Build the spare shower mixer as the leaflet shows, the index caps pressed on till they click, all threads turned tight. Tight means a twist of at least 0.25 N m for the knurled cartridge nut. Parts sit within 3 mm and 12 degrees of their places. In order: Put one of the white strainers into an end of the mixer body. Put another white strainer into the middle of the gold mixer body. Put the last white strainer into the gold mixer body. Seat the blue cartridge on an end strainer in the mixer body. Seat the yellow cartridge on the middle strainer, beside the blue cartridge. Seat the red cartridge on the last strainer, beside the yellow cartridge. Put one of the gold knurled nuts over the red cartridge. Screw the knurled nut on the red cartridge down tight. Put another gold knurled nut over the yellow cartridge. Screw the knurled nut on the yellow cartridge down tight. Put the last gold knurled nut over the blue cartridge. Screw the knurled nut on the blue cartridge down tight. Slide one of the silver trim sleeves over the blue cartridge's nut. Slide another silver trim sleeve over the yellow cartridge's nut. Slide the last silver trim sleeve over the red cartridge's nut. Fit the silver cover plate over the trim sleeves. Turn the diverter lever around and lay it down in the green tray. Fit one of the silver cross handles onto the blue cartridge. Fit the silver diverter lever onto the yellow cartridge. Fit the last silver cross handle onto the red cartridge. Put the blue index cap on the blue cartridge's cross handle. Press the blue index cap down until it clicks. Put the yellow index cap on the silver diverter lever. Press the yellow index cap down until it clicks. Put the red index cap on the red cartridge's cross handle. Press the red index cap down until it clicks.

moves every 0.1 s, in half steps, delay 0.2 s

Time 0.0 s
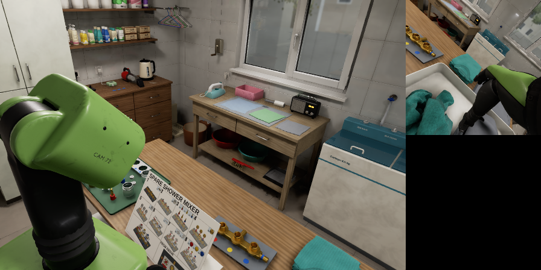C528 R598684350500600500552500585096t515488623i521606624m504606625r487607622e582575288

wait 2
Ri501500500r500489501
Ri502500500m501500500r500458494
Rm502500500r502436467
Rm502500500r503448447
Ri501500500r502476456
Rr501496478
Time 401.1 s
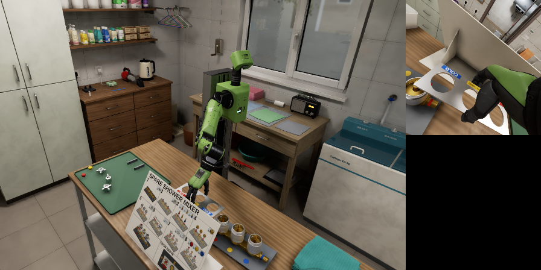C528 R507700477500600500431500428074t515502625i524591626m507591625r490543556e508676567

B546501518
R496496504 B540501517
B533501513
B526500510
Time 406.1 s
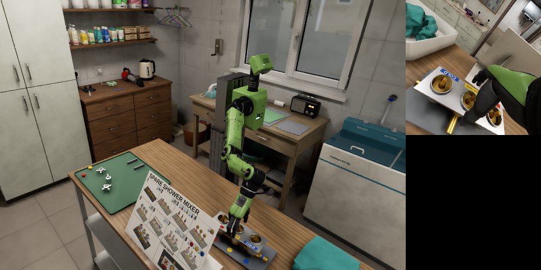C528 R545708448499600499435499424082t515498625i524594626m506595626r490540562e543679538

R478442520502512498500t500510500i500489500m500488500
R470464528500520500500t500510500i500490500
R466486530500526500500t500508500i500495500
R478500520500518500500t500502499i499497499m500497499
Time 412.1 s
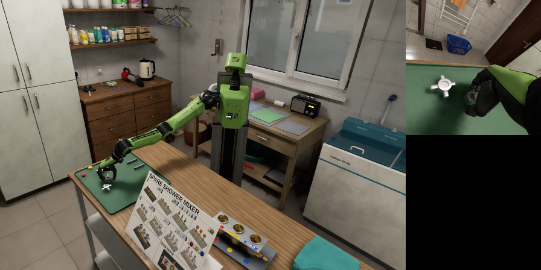C528 R376728547500600500400500497043t515518624i523575625m506576625r490540566e446683607

R500496502t500502500m500499500
Rt501507499i500498500m500497499r500500499
Rt500504500i500497500m500497500r500500501
Rt500504500i500496500m500495500r500500501
Rt500503500i500496500r500500501
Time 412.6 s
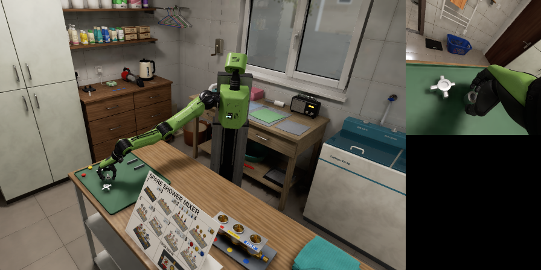C528 R376728547500600500400500497038t515522624i523574625m506574625r490540566e446683607

Ri500496500m500495500
Rt500503500i500496500m500495500r500500499
Rt500503500i500496500m500495500
Ri500496500m500495500
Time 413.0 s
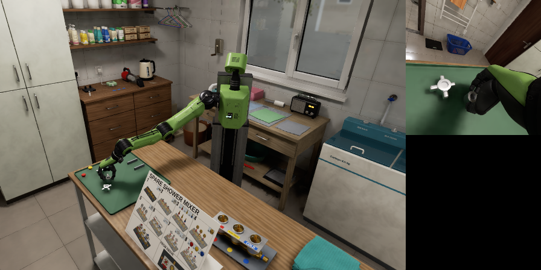C528 R376728547500600500400500497029t515525624i523569625m506569625r490540567e446683607

Rt500499500i500496500m500501500
Ri500496500m500501500
Ri500495500
Rt500501500i500499500m500499500
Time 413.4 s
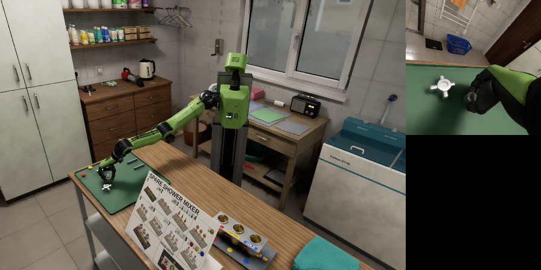C528 R376728547500600500400500497026t515525624i524565625m507567626r490540566e446683607

Rt500508499i500498499m500496499r500500499
Rt501510498i499497499m500495498r500500497
R500498500
R500488500t500509498i499495499m499495498r500500497
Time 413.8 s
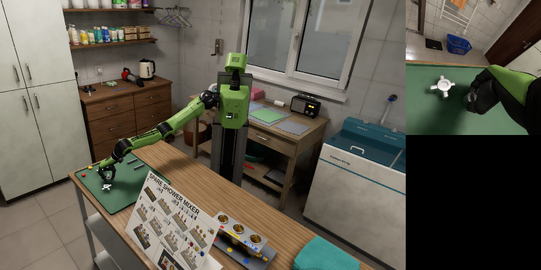C528 R376728547500600500400500497024t515526624i524563625m507566625r490540565e446683607

R500474502500502500500t500511497i499494498m499494498r500500497
R500456502t500512497m500493498
R502442500500502500500t501514497i499493498m500492498r500500497
R502428500t501516496i499492498m500491497r500501497
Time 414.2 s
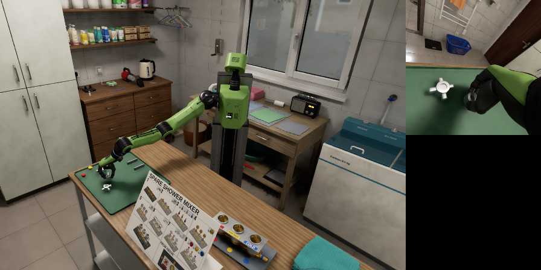C528 R376725548500600500400500498022t515528624i523562625m506566625r490540561e446683607

R500418502500498498500t501518495i499491497m500490496
R500412502502496498500t501519494r500501498
R504414500500494500500r500501498
R514428498500494500500m499490496
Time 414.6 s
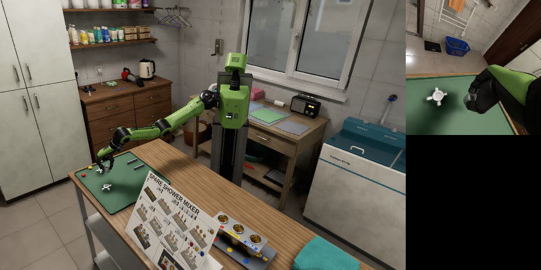C528 R375709547500600500400500498021t515528624i524562625m507565625r490541558e444678607

R526446496500496500500r500501499
R534470494
R536490491
R524500496
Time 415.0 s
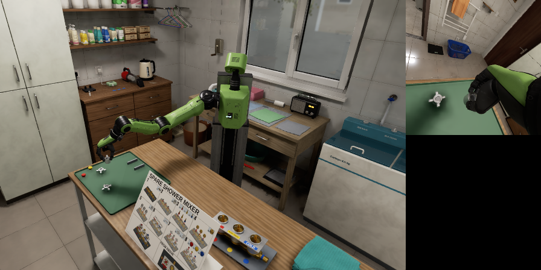C528 R379695547500600500400500494020t515528624i524562625m506565625r490542556e443674606

hold
hold
hold
B500500501
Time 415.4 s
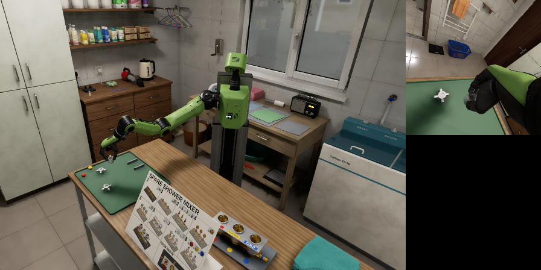C528 R383694546500600500400500494020t515528624i524561625m506565625r490543556e444676606

B496500509
B489500525
R504498500 B482499543
B476499557
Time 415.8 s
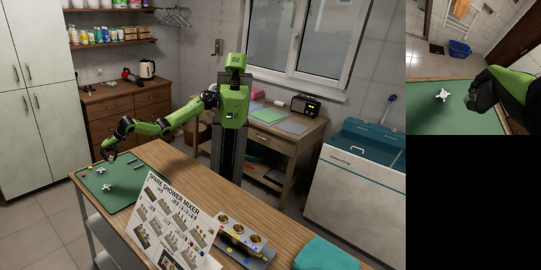C528 R385695544500600500400500493020t515528624i524562625m506565625r490543556e444676605

R506498500 B472498564
B471498568
B472498565
R500498500 B476499555
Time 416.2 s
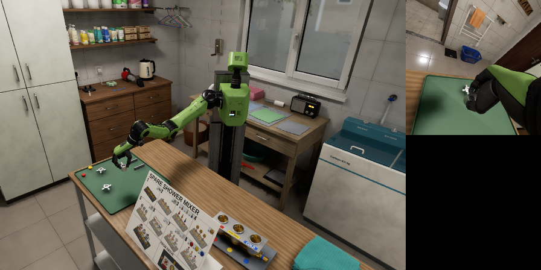C528 R409695527500600500403500476020t515528624i524561625m506565625r490543556e455676599

B481499542
R498500500 B489499526
B495500511
R496500498 B496500504
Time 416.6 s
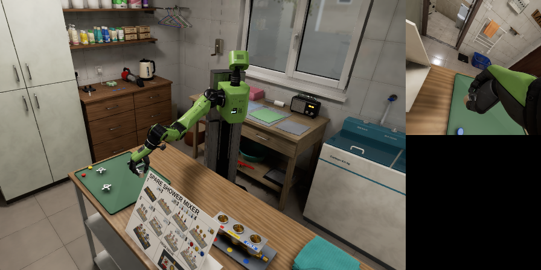C528 R431694517500600500408500461020t515528624i524561625m506565625r490543556e467676593

B491500507
B485500514
B478499521
B473499528
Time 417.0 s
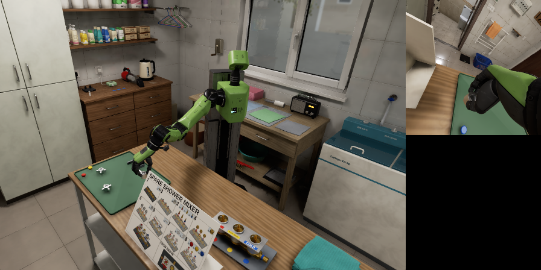C528 R434695516500600500409500459020t515528624i524561625m506565625r490543556e469676594

R504498502 B467499532
B462499536
B456498542
R500498502 B452498548
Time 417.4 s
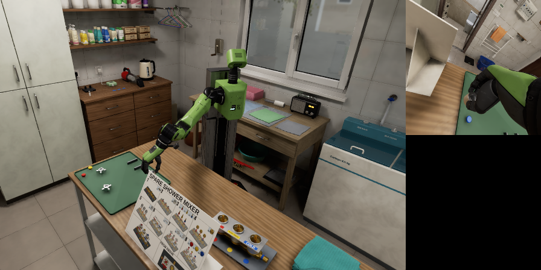C528 R446695519500600500413500451020t515528624i524561625m506565625r490543556e473676598

B447497551
B443497555
R500498502 B439497558
Rt500518494i499492498r500501499 B436496561
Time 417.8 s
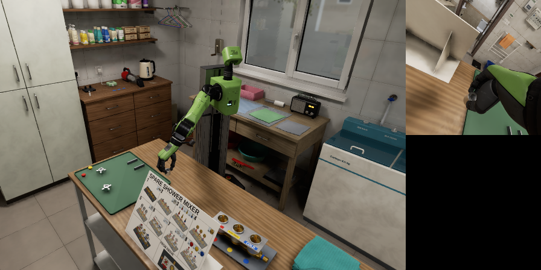C528 R465695525500600500421500439020t515528624i524561625m506565625r490543556e480676608

B433496565
B431495567
R500498502 B430495568
B428495569
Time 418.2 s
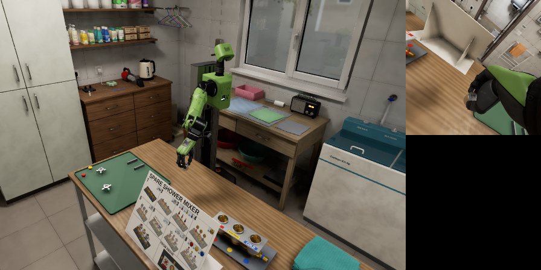C528 R487694538500600500434500425020t515528624i524561625m506565625r490543555e486676621

R500500500 B427495569
B426495571
B426495571
B427495571
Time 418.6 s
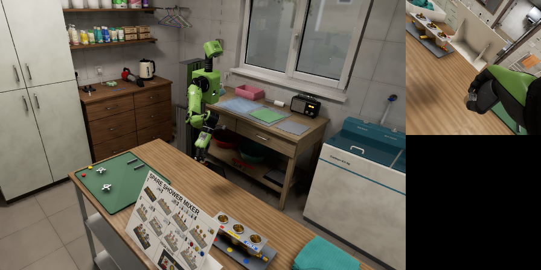C528 R509694557500600500452500412020t515528624i524561625m506565625r490544555e490676638

B428494570
B429495568
B431495565
B433495563
